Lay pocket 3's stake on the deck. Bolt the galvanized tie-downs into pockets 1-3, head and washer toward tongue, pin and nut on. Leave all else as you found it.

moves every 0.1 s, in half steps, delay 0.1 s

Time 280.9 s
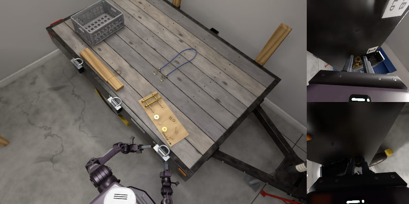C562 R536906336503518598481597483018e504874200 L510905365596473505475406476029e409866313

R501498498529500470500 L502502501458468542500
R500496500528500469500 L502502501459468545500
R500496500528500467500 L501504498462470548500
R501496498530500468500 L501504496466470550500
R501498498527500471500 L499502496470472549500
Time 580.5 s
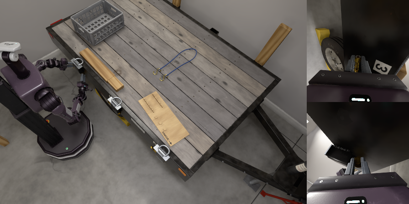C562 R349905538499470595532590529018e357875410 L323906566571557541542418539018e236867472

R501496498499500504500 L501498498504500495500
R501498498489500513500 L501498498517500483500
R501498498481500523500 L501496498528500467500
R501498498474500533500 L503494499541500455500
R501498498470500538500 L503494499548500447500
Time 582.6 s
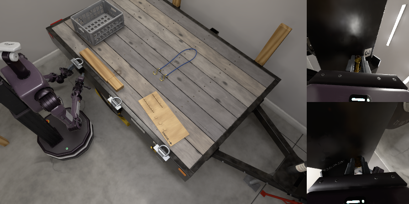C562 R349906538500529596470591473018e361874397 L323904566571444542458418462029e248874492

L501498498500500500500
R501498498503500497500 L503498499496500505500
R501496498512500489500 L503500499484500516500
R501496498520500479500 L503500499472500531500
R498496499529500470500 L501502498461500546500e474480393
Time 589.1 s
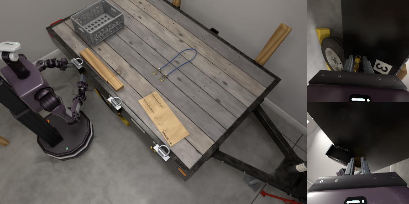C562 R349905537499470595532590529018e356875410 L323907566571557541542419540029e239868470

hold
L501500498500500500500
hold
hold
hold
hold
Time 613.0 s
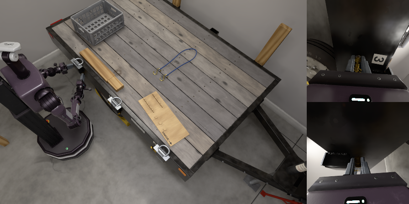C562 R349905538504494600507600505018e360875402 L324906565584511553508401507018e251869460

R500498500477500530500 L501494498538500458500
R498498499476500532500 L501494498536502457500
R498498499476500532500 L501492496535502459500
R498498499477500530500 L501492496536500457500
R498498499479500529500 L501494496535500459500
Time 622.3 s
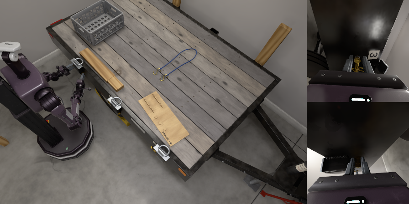C562 R349905538504500600500600500018e361874400 L324905565583485553488401490029e254872467

hold
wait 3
R499496497
hold
L501500496
hold
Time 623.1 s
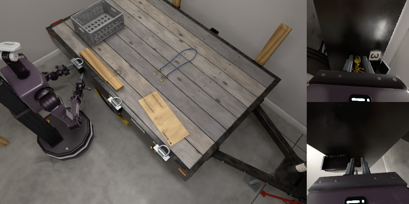C562 R349905538504500600501600500018e361874400 L324905565583487553490401491029e254872466

L501498498
hold
L498498499500500500471
hold
L501498498
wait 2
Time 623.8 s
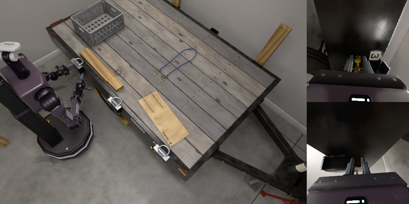C562 R349905538504500600501600500018e361874400 L324905565583487553490401491018e254872466

hold
L499498497501500498500
R501498498496500505500 L499498497506500494500
R501498498491500514500 L501496498513500486500
R500500500488500517500 L501496498517502483500
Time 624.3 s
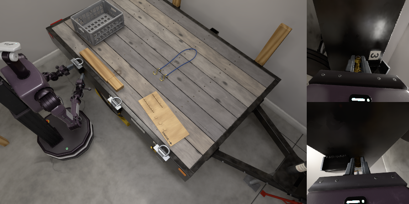C562 R349905538504503600498600497018e361874400 L325905565583482553486402488018e254872467

R498500499488500517500 L499496497517500483500
R499498497491500514500 L499496497511500487500
hold
hold
hold
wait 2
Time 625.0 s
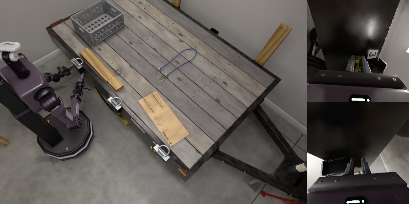C562 R349905538504510599489599491020e361874398 L325905565581470551477405480018e253874474

R499498497497500503500 L499496497
hold
hold
R499500497499500502510 L499496497
hold
hold
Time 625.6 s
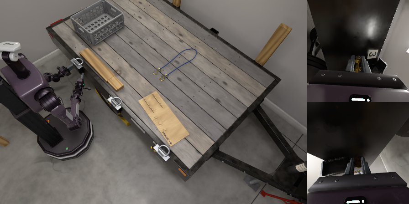C562 R349905538504510599489599490020e361874398 L324905565581470551477405480018e253873474

hold
hold
hold
hold
R501498492
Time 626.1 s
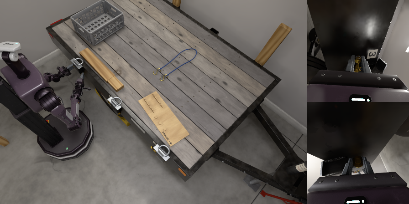C562 R349905538504511599488599490030e361874398 L324905565580469551477405479018e253874474

R500496483
R499494472 L498498499
R499496461 L495498502
R497496465e512492472 L494498504
R500496477 L495498502
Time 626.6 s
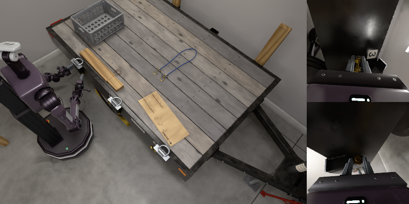C562 R349905532504511599488599489030e362873393 L324905565580469551477405479018e252874475

R501496490 L496498501
R499498496
hold
hold
R498498499 L496498501500500500512
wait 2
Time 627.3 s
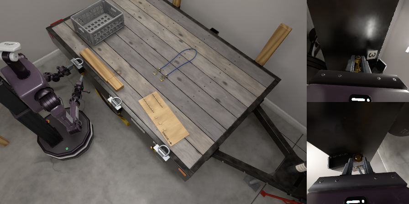C562 R349904529504511599488599489030e363872390 L324905566581469550477405479018e252874475

hold
hold
L498498499
hold
R497496490 L494502494
R493492478 L481504487
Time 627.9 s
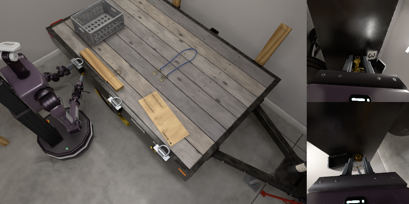C562 R349904529504511599488599489030e363872390 L323905566581469551477405479030e252873475

R485486459 L464506477
R477480443 L445506470
R472478435 L431498467
R473478438 L426486470
R480484453 L428480475
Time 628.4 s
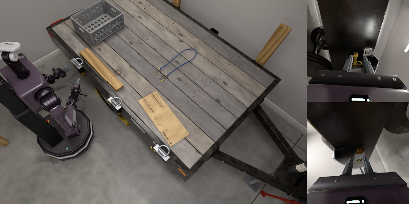C562 R344901517503511599488599489030e363869379 L311906560581469551477405479030e245871471

R487490470 L436480478
R495494485 L451484483
L469488491
L487492495
hold
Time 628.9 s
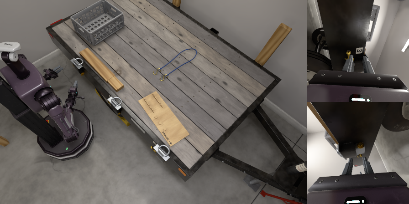C562 R341898510504511599488599489030e363867373 L296902555581470551477405479030e238866466

hold
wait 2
L500500500
hold
L500500500
hold
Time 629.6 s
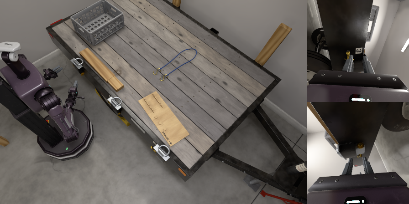C562 R341898510504511599488599489030e363867373 L295902555581469551477405479030e237866466

hold
hold
hold
hold
hold
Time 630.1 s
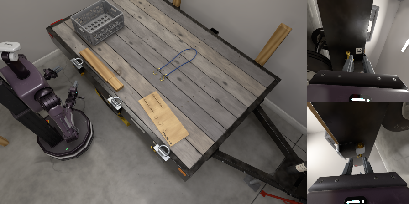C562 R341898510504511599488599489030e363867373 L296902555581469551477405479030e237866466

hold
hold
hold
hold
hold
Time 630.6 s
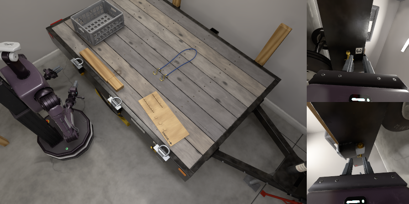C562 R341898510504511599488599489030e363867373 L296902555581469551477405479030e237866466

done
